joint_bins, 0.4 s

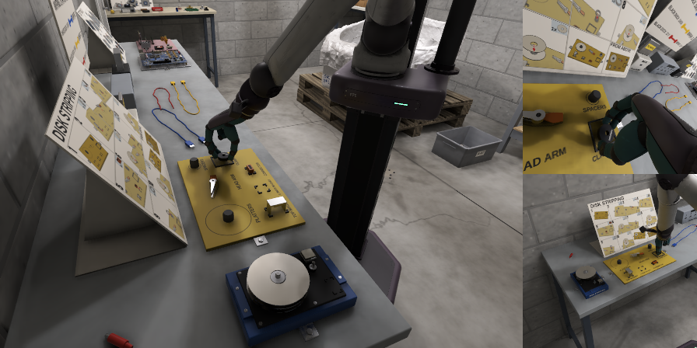R joints -6 54 -43 118 11 0 56, 391 -291 32, 0 0 -100, 10 -99 0, 26, tips 15 23 124, 24 64 125, 6 64 125, -10 43 55, -22 41 51. Torso joints 758. Base. Camera 966 131 451, -73 -39 -56, -48 88 2

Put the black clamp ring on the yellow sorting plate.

128 128 128 128 129 129 129 28 129 129 128 128 129 129 128 128 128 128 128 128 128 128 128 128 128 128 128
